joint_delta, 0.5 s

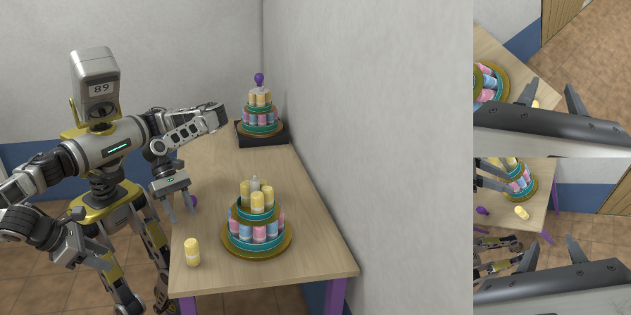R joints 91 69 -70 86 -62 83 -45, 491 -311 1094, 26 58 -77, 91 -41 0, 51. L joints 105 13 -92 102 -114 79 79, 485 -55 1056, 62 -17 -77, -26 -97 0, 51. Torso joints 389. Base. Camera 1160 -595 1707, -57 67 -48, 78 63 -5

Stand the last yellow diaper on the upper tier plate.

L494493501489527524514517
